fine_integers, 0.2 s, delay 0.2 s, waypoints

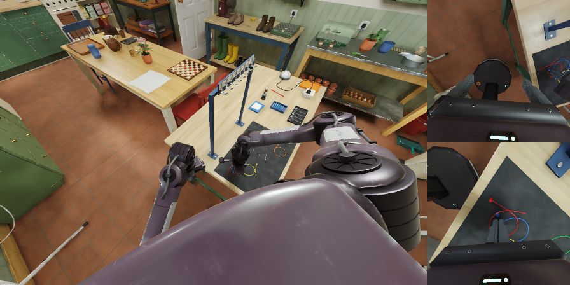R 353 -301 18, 0 -1 -100, 93 -37 1, 1. L 372 -54 180, 0 0 -100, 0 -100 0, 110. Base. Camera 118 -36 792, 50 -26 -82, -46 -89 0
35260,-30087,1838,25901,17623,-52,79,37172,-5396,17958,-31397,3,31,11000,0,0,0

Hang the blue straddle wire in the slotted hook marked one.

36135,-30334,1904,27584,14956,54,385,37176,-5378,17938,-31407,1,16,11000,-27,15,3
